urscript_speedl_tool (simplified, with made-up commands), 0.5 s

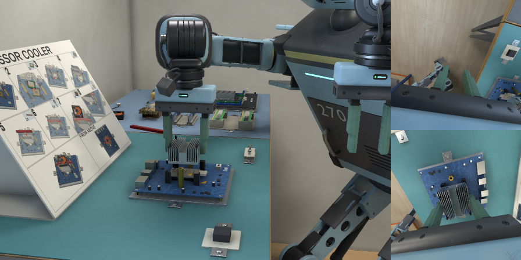R -17 267 810, 0 100 -1, -99 0 17, 58. L 261 200 619, 1 100 0, -99 0 16, 34. Base. Camera 348, 0 28 96, 100 -1 0

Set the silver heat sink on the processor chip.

right: speedl(in_tool([-0.001, 0.002, 0.008, 0.00, 0.00, 0.00]), a=5)
right: rq_move(145)
left: speedl(in_tool([0.000, 0.000, 0.000, 0.00, 0.00, 0.00]), a=5)
left: rq_move(176)
set_base([0.000, 0.000, 0.000])
